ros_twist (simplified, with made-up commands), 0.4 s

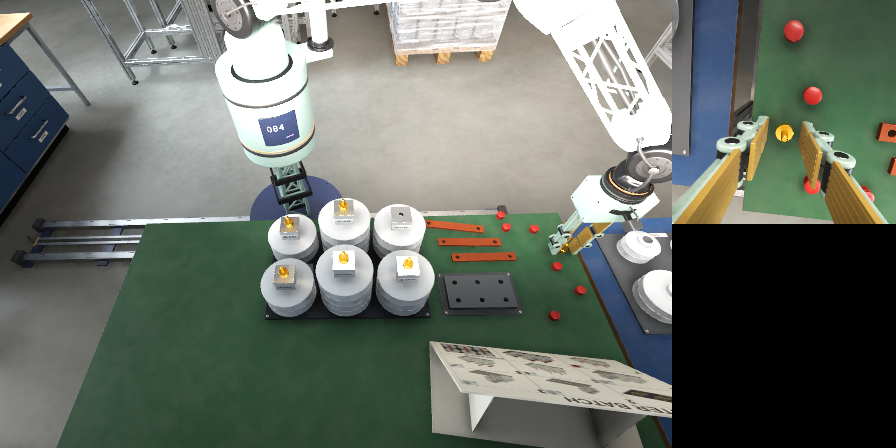R 815 631 29, 0 0 -100, -34 -94 1, 42. Base. Camera 1078 -78 852, -56 14 -82, 32 94 -6

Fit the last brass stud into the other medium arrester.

twist: {linear: {x: 0.000, y: 0.000, z: -0.002}, angular: {x: 0.00, y: 0.00, z: 0.00}}
gripper: {position: 0.002}
cmd_vel: {linear: {x: 0.000, y: 0.000}, angular: {z: 0.000}}
